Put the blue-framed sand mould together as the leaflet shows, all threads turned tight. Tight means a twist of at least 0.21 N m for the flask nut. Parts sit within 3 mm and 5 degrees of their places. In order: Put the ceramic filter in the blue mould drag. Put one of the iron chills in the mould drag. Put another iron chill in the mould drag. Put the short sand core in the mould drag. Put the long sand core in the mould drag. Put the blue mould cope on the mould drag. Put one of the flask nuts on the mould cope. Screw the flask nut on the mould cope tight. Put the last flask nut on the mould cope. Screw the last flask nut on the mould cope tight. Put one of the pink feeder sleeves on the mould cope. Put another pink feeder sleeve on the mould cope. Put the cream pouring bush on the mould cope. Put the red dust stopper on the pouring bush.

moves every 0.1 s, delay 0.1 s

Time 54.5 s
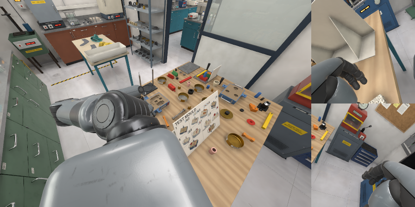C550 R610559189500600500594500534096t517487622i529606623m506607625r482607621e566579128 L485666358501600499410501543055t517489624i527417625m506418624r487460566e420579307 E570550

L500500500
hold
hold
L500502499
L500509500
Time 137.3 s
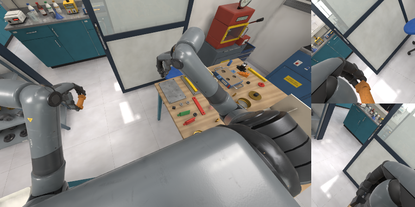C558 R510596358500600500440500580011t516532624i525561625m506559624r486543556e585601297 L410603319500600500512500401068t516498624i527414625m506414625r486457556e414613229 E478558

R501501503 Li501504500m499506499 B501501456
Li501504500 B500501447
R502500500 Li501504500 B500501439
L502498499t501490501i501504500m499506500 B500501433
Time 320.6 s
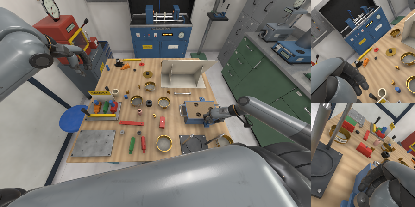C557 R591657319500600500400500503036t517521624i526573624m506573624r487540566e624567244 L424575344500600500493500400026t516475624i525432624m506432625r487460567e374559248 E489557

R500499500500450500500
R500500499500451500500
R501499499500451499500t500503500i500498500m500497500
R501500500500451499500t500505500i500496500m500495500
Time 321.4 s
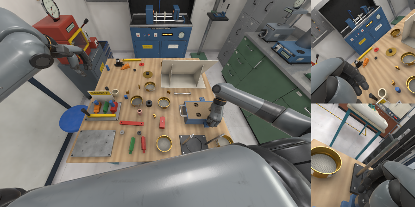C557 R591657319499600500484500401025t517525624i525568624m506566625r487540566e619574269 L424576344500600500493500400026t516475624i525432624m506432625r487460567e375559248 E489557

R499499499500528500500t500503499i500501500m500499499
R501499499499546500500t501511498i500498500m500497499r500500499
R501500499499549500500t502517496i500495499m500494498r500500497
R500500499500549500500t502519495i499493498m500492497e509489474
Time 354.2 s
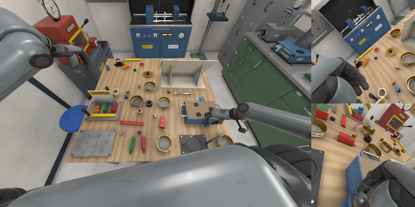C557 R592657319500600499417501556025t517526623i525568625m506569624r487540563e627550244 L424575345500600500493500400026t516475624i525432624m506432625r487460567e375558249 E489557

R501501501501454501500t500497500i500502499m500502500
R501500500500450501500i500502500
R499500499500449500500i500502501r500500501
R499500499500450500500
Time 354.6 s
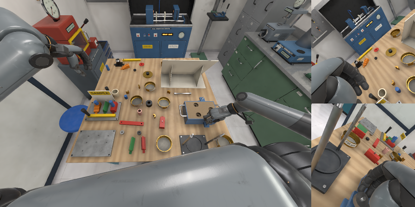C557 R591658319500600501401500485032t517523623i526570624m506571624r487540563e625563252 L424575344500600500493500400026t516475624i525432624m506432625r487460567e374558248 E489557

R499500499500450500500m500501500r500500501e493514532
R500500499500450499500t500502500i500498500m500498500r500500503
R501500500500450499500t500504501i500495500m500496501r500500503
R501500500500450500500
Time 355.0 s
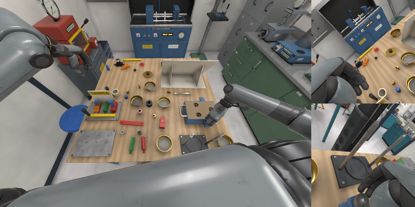C557 R592658319500600501437500423028t517524623i526569625m506570625r487540566e622569265 L424576344500600500493500400026t516475624i525432624m506432625r487460567e375558248 E489557

R500500500500450500500t500503500i500496500m500495500
R499500499500457499500i500499500m500498499
R499500499500491499500t501507498i500496499m500496498r500500499
R499499499499528500500t501515496i499493498m500494498r500500497
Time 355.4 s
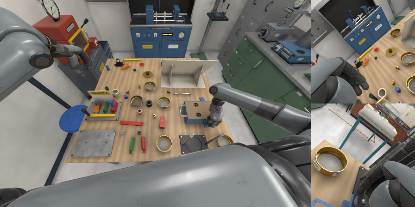C557 R592658319500600501481501402024t517526623i525566625m506566624r487540566e620571270 L424576344500600500493500400026t516475624i525432624m506432625r487460567e375558248 E489557

R500500499499545500500t501519495i499491498m500492497
R500499499499548500500r500500497
R500499500500549500500m500491497r500500497
R499499500500549501500r500500497e509483474
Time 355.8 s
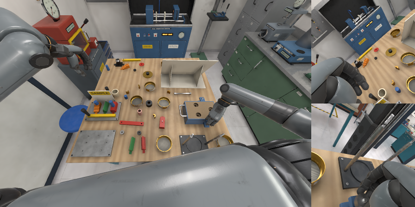C557 R591658319500600500422500438020t516528623i525564625m506566624r487540562e623568261 L424575344500600500493500400026t516475624i525432624m506432625r487460567e374558248 E489557

R499499500500549501500t503515496m500492497r500500497
R499499501500549500500t502511497i500495498m500494498
R499499502500549500500t501504499i500498499m500498499r500500501
R500499502500548500500t500499500i500501500m500501500e504476475
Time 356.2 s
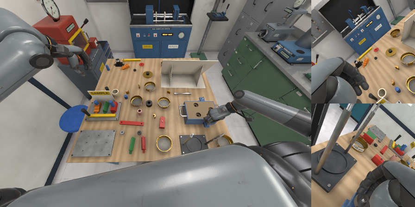C557 R591658319500600499400500498021t516528623i525565625m506566624r487540560e625562252 L424576344500600500493500400026t516475624i525432624m506432625r487460567e374558248 E489557

R500499502500549500500i500501500m500501500
R500500502500542500500t500498500i500501500m500501500
R501500501501508500500t500498500i500501500m500502500e500495497
R501501500501472500500t500495500i501506500m500505500r500500501
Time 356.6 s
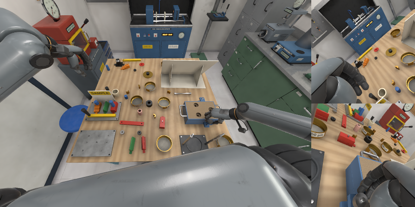C557 R592657319500600500415500552026t516526623i525568625m506569625r487540561e627551244 L424576345500600500493500400026t516475624i525432624m506432625r487460567e375558248 E489557

R500501500501454500500i501506500r500500503e498529514
R500500500500450501500t501496500r500500504
R500500500500450500500i500501500
R500500500500450500500r500500502
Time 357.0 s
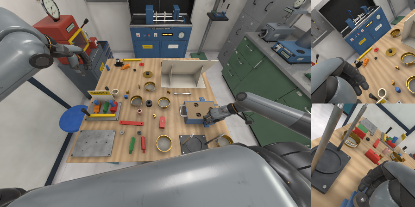C557 R591658319500600501401500485035t516521623i526574625m506573625r487540565e625562252 L424575344500600500493500400026t516475624i525432624m506432625r487460567e374558248 E489557

R500500499500450500500i500499500
R500500499500450499500t500503500i500496500m500497500r500500501
R501500500500451499500t500505500i499494500m500495500
R501500500500451499500i499494500m500495500
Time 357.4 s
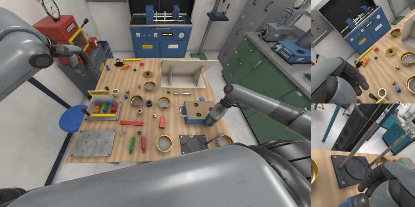C557 R592658319499600501437500422030t517523623i526570625m506570625r487540566e622570264 L424575344500600500493500400026t516475624i525432624m506432625r487460567e375558248 E489557

R500500500500450499500t500503500i499494500m500495500
R500500500500457499500t500503501m500499500
R500499500500491500500
R500499499499528500500t500501499i500497499m500498499e504494493
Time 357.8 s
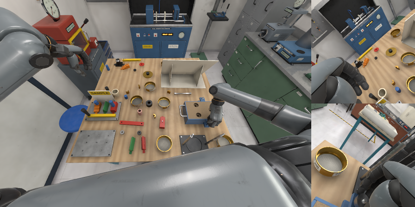C557 R592657319499600501481500402024t517526624i525565625m506568625r487540566e620572270 L424576344500600500493500400026t516475624i525432624m506432625r487460567e375558248 E489557

R500500499499546500500t501508497i500494498m500494498r500500498
R500500500500550500500t502514496i499492498m500492498r500500497
R499499501500549500500t502516496i499492498m500492498
R498499502500548501500t502514497r500500497
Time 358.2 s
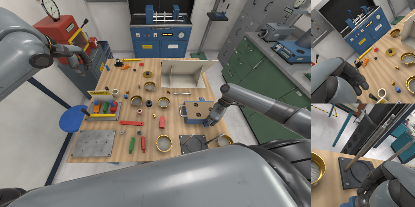C557 R591658319500600500427500431020t517528623i525563624m506567625r487540564e622569264 L424575344500600500493500400026t516475624i525432624m506432625r487460567e374558248 E489557

R498499503500549501500t502513496m500490496r500500497
R498499503500550500500t502509497i500495498m500492497r500500498e507479472
R499499504500549500500t503504499i500499500m500497499r500500501
R500499504501549500500t503501500i500501500m500501500r500500502
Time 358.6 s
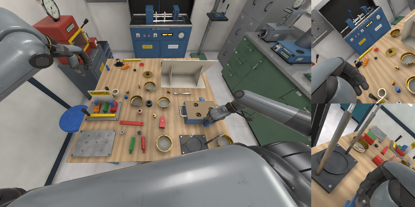C557 R591658318500600498400500506019t515528622i525561624m506568625r487540562e626560250 L424575345500600500493500400026t516475624i525432624m506432625r487460567e375558249 E489557

R501499506502550499500t501499500i500503500m500501500e503469480
R501501504500546500500t500498500i500501500m500502500e502461496 Le500501500
R500501503501529500500t500498500i500500499m500502500e500471505
R500500501501510500500t500495501i500504500m500505500r500500501
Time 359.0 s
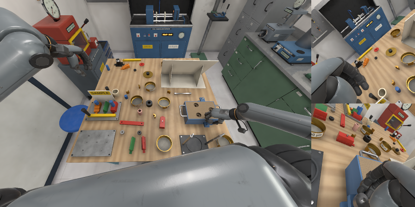C557 R592657319500600500422500563026t516525623i525566625m506570625r487540563e627546246 L424575344500600500493500400026t516475624i525432624m506432625r487460567e375558248 E489557

Rt500494501i501507500m500503500r500500502
Rt501494500r500500503
R501501499500497500500t501498500i500503500m500500499
R501500499500480499500t501501500e500523492
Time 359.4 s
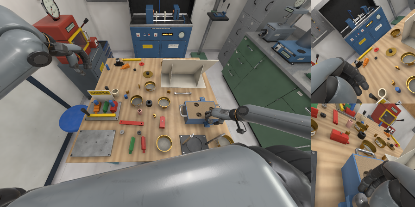C557 R591656319500600500423500563037t516519623i526573625m506573625r487540566e627545245 L424574344500600500493500400026t516475624i525432624m506432625r487460567e374558249 E489557

R501500499500461500500e499536500
R500500500501452501500t500501500
R500500500500450501500
R500500499500450500500
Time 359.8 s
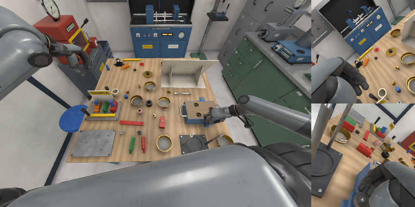C557 R591657319499600500400499503035t517521624i526573625m506573624r487540566e626560249 L424575344500600500493500400026t516475624i525432624m506432625r487460567e374558248 E489557

R501500499500450499500
R500500499500450499500
R500499499500450499500t500503500i500497500m500498500
R501500499500451499500t500505500i500495500m500496500
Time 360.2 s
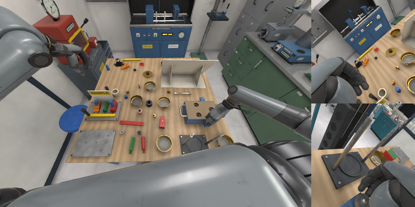C557 R592657318500600501424500435035t517521624i526572625m506572624r487540566e623568261 L424575344500600500493500400026t516475624i525432624m506432625r487460567e375558248 E489557

R501500500500451500500i500495500m500496500
R501500500500451500500t500504500i499495500m500496500
R500500500500457499500t500499500i500496500m500496500
R500500500500491499500t500501500i500499500m500501500
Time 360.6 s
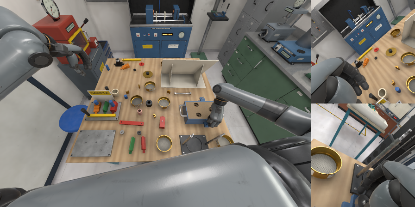C557 R592657318499600500477500403026t517525624i525567625m506568624r487540566e621571268 L424575344500600500493500400026t516475624i525432624m506432625r487460567e374558248 E489557

R499500499500528500500t500507498i500498499m500499499r500500499e505493492
R500499499500546500500t501515496i500494498m500495498r500500497
R501499499499549500500t502519495i499492498m500492498
R501499499499549500500r500500497
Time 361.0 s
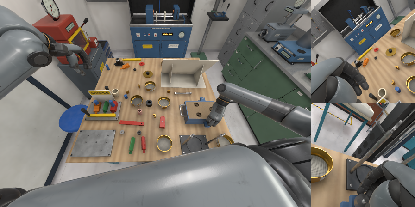C557 R592657318500600500435500424021t515527623i525564624m506567624r487540564e622568264 L424574344500600500493500400026t516475624i525432624m506432625r487460567e374558248 E489557

R500499499500549500500i499492498m500492498r500500497
R499499499500550500500
R499499500500550500500t505512497i499494498m500494498
R500499500500550501500t503504499i500498499m500498499r500500501e505477472
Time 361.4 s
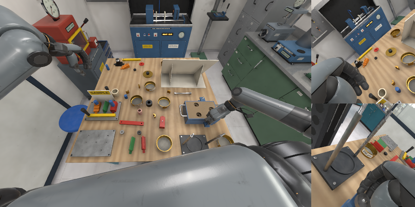C557 R592657318500600499401500487020t514528623i525563624m506567624r487540561e626561252 L424574344500600500493500400026t516475624i525432624m506432625r487460567e375558248 E489557

R501499501500550501500t499499500i500502500m500501500
R501500503500550500500t499498500i500503501m500500499
R501500503500543499500t500497500i500503500m500500499e501466492 Le500501500
R501500502501508500500t500497500i500501500m500501500
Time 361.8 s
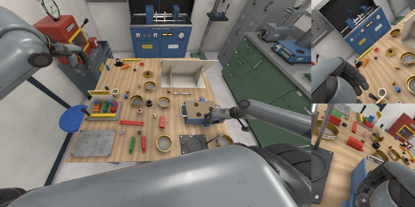C557 R592657319500600499416501555026t514527623i525568625m506570624r487540562e627549245 L424575345500600500493500400026t516475624i525432624m506432625r487460567e375558249 E489557

R501500501501472500500t500496500i500505499m500504500r500500501e499523504
R501500500501455500500t502496501i500505500r500500503
R501500500501451500500m500502500r500500503
R500500499500450500500i500501500r500500503
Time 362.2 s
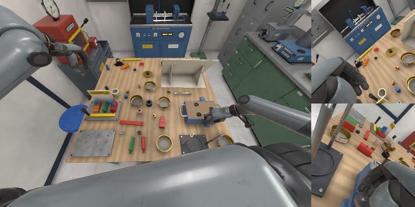C557 R592657319500600501401500513034t515522623i526572624m506573624r487540564e626556246 L424574344500600500493500400026t516475624i525432624m506432625r487460567e374558249 E489557

R499500499500450500500t501499500e494519534
R500500500500450500500t501499500
R501500500500450499500t501504500i500498500m500497500
R501500500500450499500t501505500i500496500m500495500
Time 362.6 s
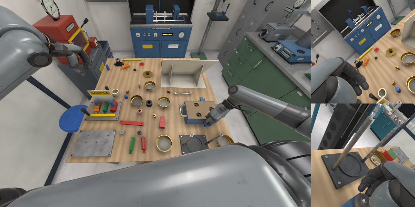C557 R592657318499600501424500435034t516522624i526572624m506573624r487540566e624567261 L424575344500600500493500400026t516475624i525432624m506432625r487460567e375558248 E489557

R501500500500451499500
R500500499500451499500t500504500i500496500m500495500
R500499499500457499500t500499500i500496500m500495500
R499499499500491500500i500496500
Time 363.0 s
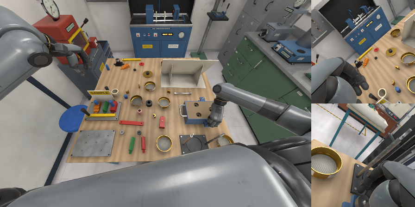C557 R592657319500600500483500401026t518525624i525567624m506567625r487540566e620571270 L424575344500600500493500400026t516475624i525432624m506432625r487460567e374558248 E489557

R499500499500528500500t499505499i500501500m500499499
R500500499500545500500t500513497i500498499m500498498r500500498
R500500499499548500500t502519495i500495498m500495497r500500497
R500500499499549500500t502518495m500493498e509484478
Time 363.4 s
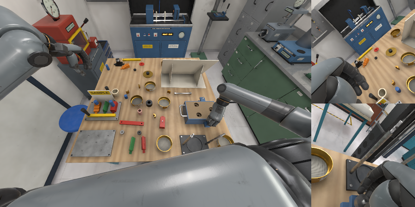C557 R592657319500600500435500424021t516528623i525564623m506566624r487540565e622569264 L424575344500600500493500400026t516475624i525432624m506432625r487460567e375558248 E489557

R500499499499549500500i500495499m500491497r500500497
R499499500500549500500t505516496m500489497r500500497
R499499500500550500500t505512497i500497499m500491497r500500498
R499499501500550500500t502504499i500499499m500497499r500500501
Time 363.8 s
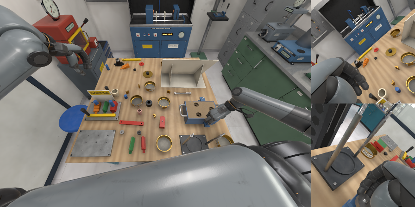C557 R592657318500600500402500479021t513528623i525564623m506568625r487541561e625563256 L424574344500600500493500400026t516475624i525432624m506432625r487460567e375558249 E489557

R500499503501549500500t500499500i500501500m500500499r500500502e503476474
R501500503501549500500t498497500i500502500m500501500e502470482
R501501502500545500500t499497500i500502500m500501500
R501501502500528500500t499497500i500501500m500502500
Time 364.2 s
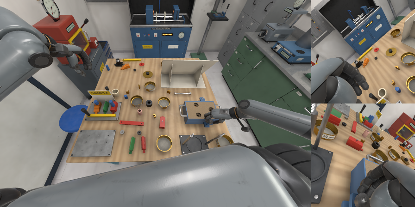C557 R592657318500600499413500550025t514527623i525567624m506570625r487540563e627552245 L424575344500600500493500400026t516475624i525432624m506432625r487460567e375558249 E489557

R500500501501510500500t500497500i500501500m500503500
hold
Rt500498500
R501500499500496500500t501497500i500502500r500500502
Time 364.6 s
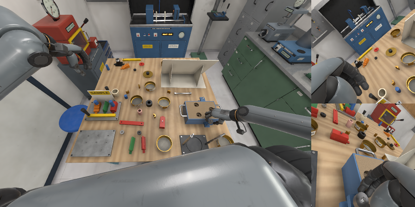C557 R591657319500600500423500564030t514524623i526569624m506573625r487540563e627545245 L424575344500600500493500400026t516475624i525432624m506432625r487460567e375558248 E489557

R501500499500480500500t502497501e500521494
R500500499500463500500t503502501i500500501m500497500r500500503
R500500499500455500500t502509501i500502501m500491500
R501500500500456500500t501512500m500487500e498522521
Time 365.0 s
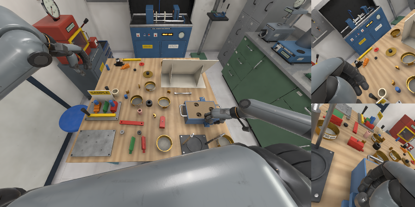C557 R592657318500600500403500524029t517525624i526571625m506570625r487540566e627556246 L424575344500600500493500400026t516475624i525432624m506432625r487460567e375558249 E489557

R501500501500473500500t501503499i500499500m500498499
Rt501511496i499492498m500495496r500500498
R500500498500501500500t501524490i499485496m500489493r500500497
R500500498500506500500t502528489i499485496m500486494
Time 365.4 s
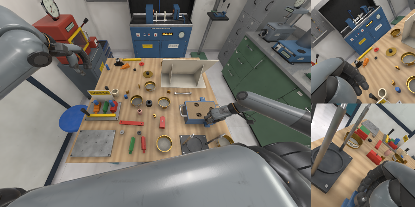C557 R592657318500600500400500501020t518531623i525567624m506568624r487541565e626559249 L424575344500600500493500400026t516475624i525432624m506432625r487460567e375558248 E489557

R499499499500514500500t501521492i499490497m500489495r500500497
R499499499499522500500t502523491i499489497m500487495r500500497
R499499500500528500500i499490497e502483486
R499499501500530500500t506524490m500485494r500500497
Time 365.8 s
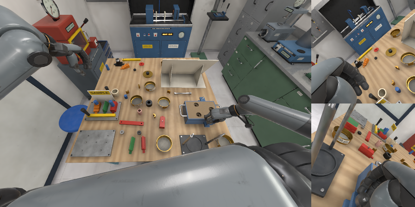C557 R592657318500600500403500525019t514531622i525565623m506569624r487541562e626557246 L424574344500600500493500400026t516475624i525432624m506432625r487460567e375558248 E489557

R500499502500530500500t508527489i499490497m500483493
R501500503500528500500t510529488i499490497m500481493r500501497e500472503
R501499503501518500500
R501499503501507500500m500481492r500501498
